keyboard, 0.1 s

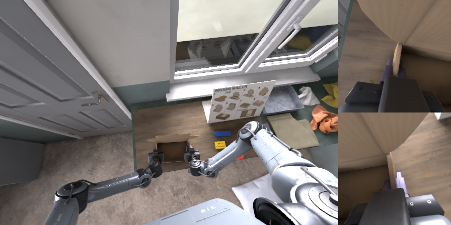R 141 931 95, -4 80 60, 100 -1 7, 14. L -84 925 80, -4 83 56, 100 -1 8, 13. Base. Head -17 69. Camera 964, 0 93 36, 100 0 0

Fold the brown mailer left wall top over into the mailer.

R> x5 L> x13
